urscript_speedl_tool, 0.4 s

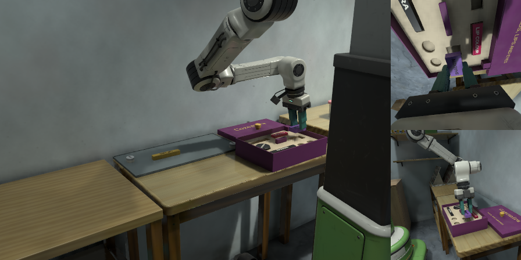R 382 432 1349, 19 97 12, -55 0 84, 32. Base. Camera 535, -1 31 95, 100 2 0

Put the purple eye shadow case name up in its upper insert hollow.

speedl(in_tool([0.010, 0.001, 0.045, 0.00, 0.00, 0.00]), a=5)
rq_move(176)
set_base([0.000, 0.000, 0.000])
